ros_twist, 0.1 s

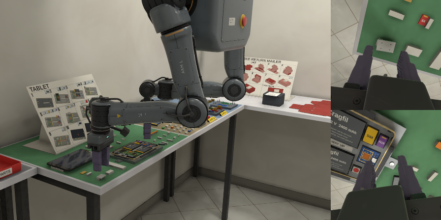R 328 -109 51, 0 -1 -100, 62 -78 0, 37. L 262 269 54, 0 0 -100, 17 -98 0, 40. Base. Camera -557 1192 583, 50 -83 -26, -85 -53 3

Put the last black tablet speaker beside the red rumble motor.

right_twist: {linear: {x: -0.056, y: -0.040, z: 0.001}, angular: {x: 0.01, y: 0.05, z: 1.42}}
right_gripper: {position: 0.037}
left_twist: {linear: {x: 0.000, y: 0.000, z: 0.000}, angular: {x: 0.00, y: 0.00, z: 0.00}}
left_gripper: {position: 0.040}
cmd_vel: {linear: {x: 0.000, y: 0.000}, angular: {z: 0.00}}
